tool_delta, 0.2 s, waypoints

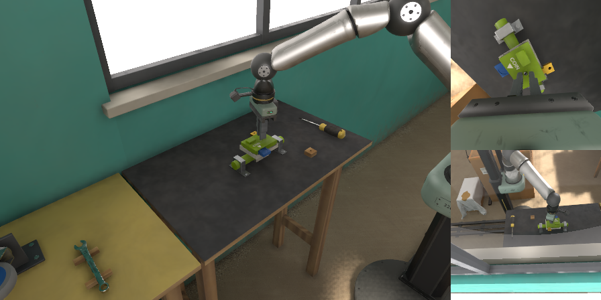R 99 553 859, 0 100 0, -28 0 96, 13. Camera 1513, -2 58 81, 100 3 0

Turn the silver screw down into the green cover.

R500500500500500445500
